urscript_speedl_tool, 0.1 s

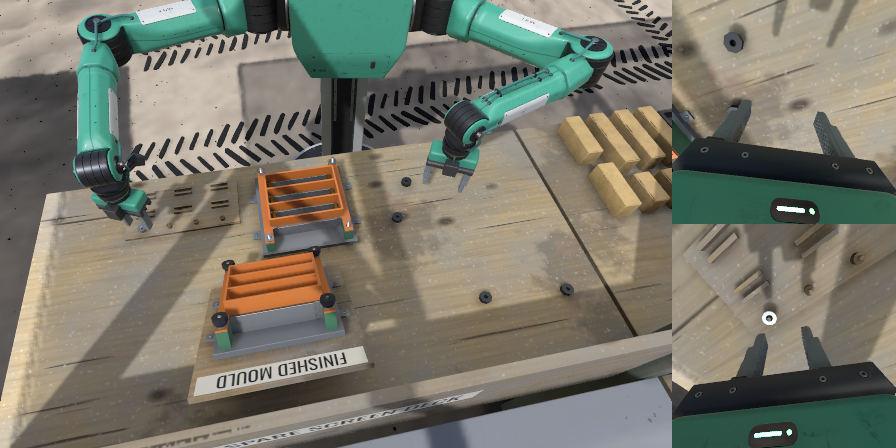R -484 878 560, 1 100 0, 98 -1 -22, 44. L 289 837 663, 0 100 0, 96 0 -28, 81. Base. Camera 953, 1 84 54, 100 -1 0

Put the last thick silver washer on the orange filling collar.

speedl(in_tool([-0.005, -0.058, 0.008, 0.01, 0.00, -0.07]), a=5) # right
rq_move(153) # right
speedl(in_tool([-0.001, -0.003, 0.000, 0.00, 0.00, 0.00]), a=5) # left
rq_move(68) # left
set_base([0.000, 0.000, 0.00])
